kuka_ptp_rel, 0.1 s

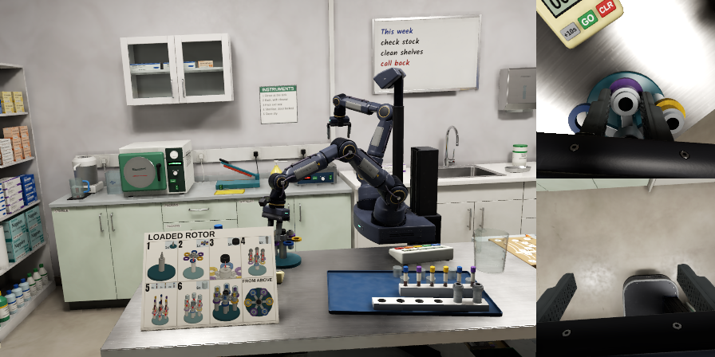R joints 43 -25 2 87 -25 92 40, 170 -494 423, 1 -28 -96, -100 -4 0, 110. L joints 7 46 -19 58 -10 62 26, 612 433 126, 13 12 -98, 68 -73 0, 31. Torso joints 589. Base. Camera 662 2105 690, -2 -98 -19, -100 3 -4

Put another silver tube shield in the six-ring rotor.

L: PTP_REL {A1 0.07, A2 0.19, A3 0.01, A4 0.07, A5 0.02, A6 -0.26, A7 0.03}
L: GRIP(26.5)
